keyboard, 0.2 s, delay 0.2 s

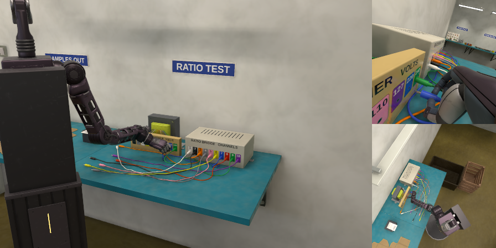R -103 685 1690, 39 85 34, 87 -23 -44, 2, tips 15 27 91, 15 47 92, 5 37 54, -8 36 48, -19 34 43. Base. Camera 724, 0 30 95, 100 0 0

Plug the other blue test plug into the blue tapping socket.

> d2 w3 x2
